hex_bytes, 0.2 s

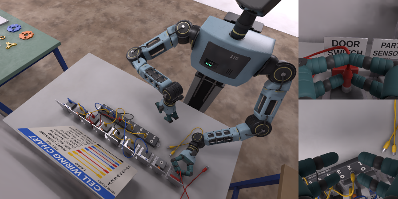R 137 775 404, 0 100 0, 54 0 -84, 25, tips 19 -21 109, 19 21 109, -19 21 109, -19 -21 109. L 195 858 118, -62 1 -79, -78 -7 62, 0, tips 19 6 107, 19 -5 107, -19 -13 107, -19 11 108. Base. Camera 930, 5 84 54, 100 -6 0

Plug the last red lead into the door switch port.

7867217FC8057E493EC5A80080080080080080080080080080080080080D7FF800800800800EEC8008C184D8007038778007398768008E087B800800800
